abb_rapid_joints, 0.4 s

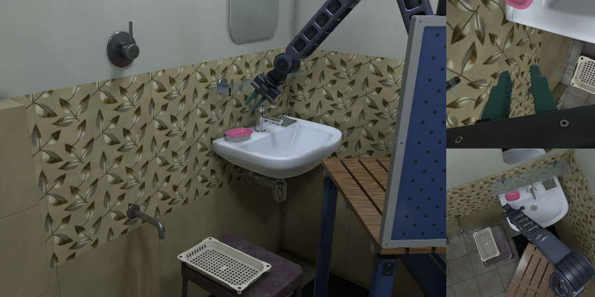R joints -64 18 -1 123 11 1 79, 454 540 1014, 28 55 -79, -36 -70 -61, 24. Camera -1311 746 1501, 93 -5 -35, -5 -100 1
MoveAbsJ [-64.0,18.0,-0.9,123.0,10.9,1.0,79.3], vmax, fine, tool0;
g_MoveTo 23.7;

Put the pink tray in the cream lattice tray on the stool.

MoveAbsJ [-71.1,32.5,-8.9,126.9,28.2,-35.3,83.4], vmax, fine, tool0;
